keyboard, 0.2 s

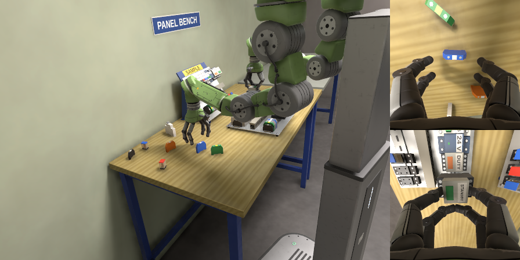R 315 447 1485, 0 100 0, -83 0 55, 37, tips 19 -25 145, 18 28 146, -18 4 139, -18 -5 139. L -46 544 1077, 0 100 0, -75 0 -66, 84, tips 18 50 147, 18 -50 147, -18 -49 147, -18 50 147. Base. Camera 614, -4 42 90, 99 10 0

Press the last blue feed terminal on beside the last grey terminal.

R> d1 f23 w1 x15 index 0 0 -1
